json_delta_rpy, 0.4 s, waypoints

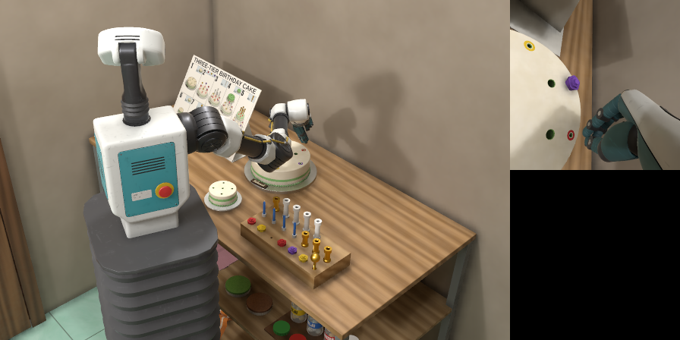R 459 -702 131, -6 -36 -93, 99 -17 0, 0, tips 15 41 124, 24 50 125, 7 50 125, -10 41 61, -21 40 55. Base. Camera -1431 240 1443, 77 -30 -57, -36 -93 0

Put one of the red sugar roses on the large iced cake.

{"arm": {"position": {"x": -0.5, "y": 0.7, "z": 0.8}, "thumb": {"thumb_x": 0.1, "thumb_y": 3.6, "thumb_z": -1.0}, "index": {"index_x": -0.6, "index_y": -1.8, "index_z": -0.7}, "middle": {"middle_x": -1.0, "middle_y": -2.6, "middle_z": -1.1}, "ring": {"ring_x": -0.1, "ring_y": -0.3, "ring_z": 0.7}, "little": {"little_x": 0.5, "little_y": -0.8, "little_z": 0.5}}, "base": {"forward": 31.2, "left": 9.2, "turn_left": -6.7}}
